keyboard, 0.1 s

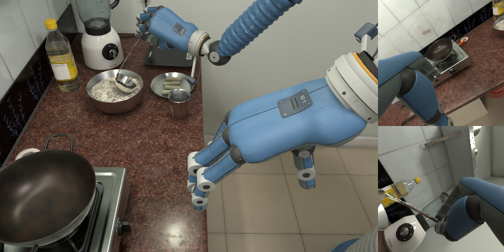R -166 544 1068, -62 42 67, -60 -80 -5, 0, tips 26 60 197, 37 83 200, 7 84 198, -22 87 192. L 116 436 331, 0 100 0, 100 0 -1, 154, tips 27 17 196, 37 -167 198, 7 -168 200, -22 -169 194. Camera 749, 0 69 73, 100 -1 0

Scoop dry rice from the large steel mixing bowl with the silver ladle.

R> a1 r7 s2
